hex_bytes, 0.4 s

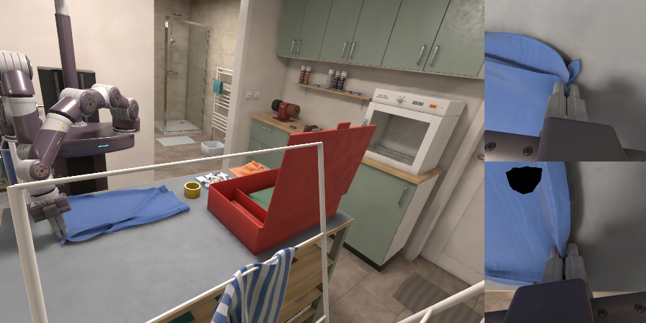R -634 602 804, 14 98 9, -78 17 -60, 8. L -516 599 656, 24 97 -1, -75 17 -63, 6. Base. Camera 1462, 5 38 92, 99 -13 0

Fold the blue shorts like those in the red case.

8057936D2800800800F3A83C7956DC800800800F48800800800
